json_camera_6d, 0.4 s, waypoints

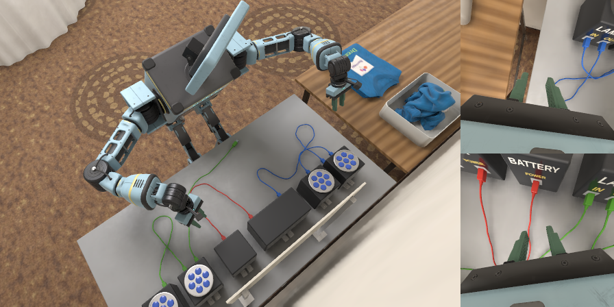R -120 269 1129, 36 58 73, -45 79 -41, 36. L 505 -223 1310, 25 68 69, -79 55 -26, 36. Base. Camera 1233, -4 -47 -88
{"right": {"position": [-0.120, 0.269, 1.129], "rotation": [0.818, 0.177, -0.547, -0.447, 0.794, -0.412], "gripper": 0.036}, "left": {"position": [0.505, -0.223, 1.310], "rotation": [0.555, 0.485, -0.676, -0.794, 0.551, -0.257], "gripper": 0.036}, "base": [0.000, 0.000, 0.000]}

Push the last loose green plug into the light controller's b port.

{"right": {"position": [-0.080, 0.147, 1.188], "rotation": [0.919, -0.183, -0.348, -0.004, 0.881, -0.473], "gripper": 0.036}, "left": {"position": [0.505, -0.223, 1.310], "rotation": [0.555, 0.484, -0.677, -0.794, 0.551, -0.256], "gripper": 0.036}, "base": [0.000, 0.000, 0.000]}
